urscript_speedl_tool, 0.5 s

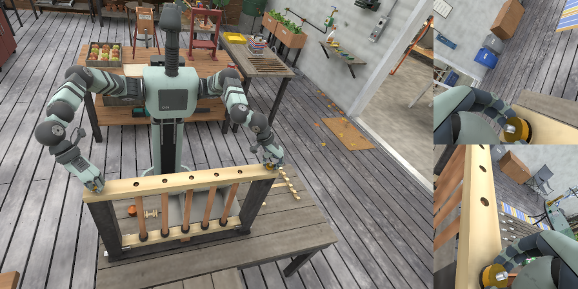R -296 655 450, 0 100 -1, 89 0 -45, 24, tips 12 20 105, 20 57 106, 5 57 106, -8 34 55. L 310 655 615, 0 100 0, -98 0 17, 25, tips 12 -22 104, 20 -61 105, 5 -58 105, -8 -34 55. Base. Camera 1814, 10 68 73, 99 -15 0

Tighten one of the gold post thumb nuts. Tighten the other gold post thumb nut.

speedl(in_tool([0.000, 0.000, 0.003, 0.00, 0.00, 0.00]), a=5) # right
rq_move(235) # right
set_thumb([0.005, 0.050, -0.020]) # right
set_index([-0.003, -0.022, -0.008]) # right
set_middle([-0.001, -0.021, -0.010]) # right
set_ring([0.000, 0.000, -0.005]) # right
speedl(in_tool([0.000, 0.000, 0.003, 0.00, 0.00, 0.00]), a=5) # left
rq_move(236) # left
set_thumb([0.005, -0.045, -0.019]) # left
set_index([-0.004, 0.018, -0.007]) # left
set_middle([-0.002, 0.016, -0.011]) # left
set_ring([0.000, 0.000, -0.003]) # left
set_base([0.000, 0.000, 0.000])
